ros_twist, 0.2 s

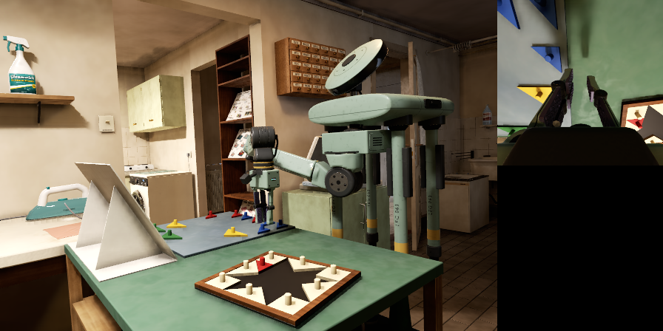R 572 -25 69, 1 0 -100, -4 100 0, 24. Base. Camera 1194 773 294, -58 -81 -6, -81 58 -5

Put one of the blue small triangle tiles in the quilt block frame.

twist: {linear: {x: -0.170, y: -0.197, z: 0.003}, angular: {x: 0.03, y: -0.01, z: 0.04}}
gripper: {position: 0.024}
cmd_vel: {linear: {x: 0.000, y: 0.000}, angular: {z: 0.00}}
